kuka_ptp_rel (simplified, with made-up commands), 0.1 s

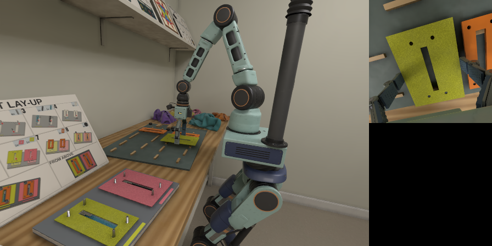R joints 31 20 22 138 -19 24 3, 342 -56 30, 1 0 -100, 8 -100 0, 131. Torso joints 335. Base. Camera 47 845 359, 29 -93 -24, -95 -31 6

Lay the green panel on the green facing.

PTP_REL {A1 0.29, A2 -2.76, A3 1.96, A4 -0.27, A5 2.79, A6 2.79, A7 -0.87}
GRIP(127.0)
